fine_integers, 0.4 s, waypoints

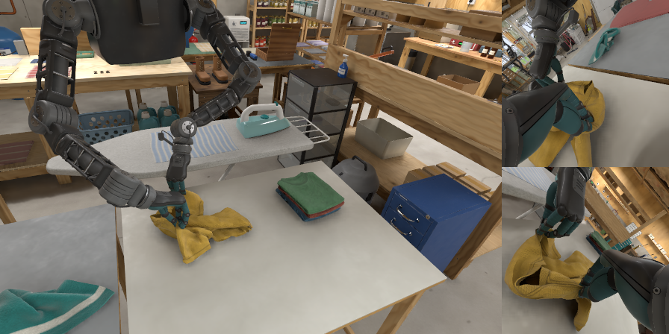R 581 -185 100, 20 12 -97, 1 99 13, 0, tips 15 40 125, 21 50 126, 5 48 126, -12 47 122. L 436 -118 87, 0 -1 -100, -75 67 0, 0, tips 15 -39 125, 21 -50 125, 3 -47 126, -13 -47 122. Base. Camera 1173 -431 740, -61 54 -57, 63 77 5
58110,-18532,10016,267,29324,1854,0,1489,3970,12499,2130,4989,12553,469,4811,12601,-1243,4709,12205,43613,-11774,8724,12816,-28649,68,0,1461,-3930,12466,2147,-4958,12544,339,-4725,12576,-1253,-4705,12183,0,0,0

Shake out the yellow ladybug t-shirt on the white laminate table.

58099,-18518,10609,792,29323,1930,0,2074,8097,10072,1810,2364,11144,507,3419,11799,-1243,4703,12205,43813,-11238,9427,12854,-28735,196,0,2093,-8013,10138,1840,-2509,11244,494,-3450,11819,-1252,-4766,12156,0,0,0
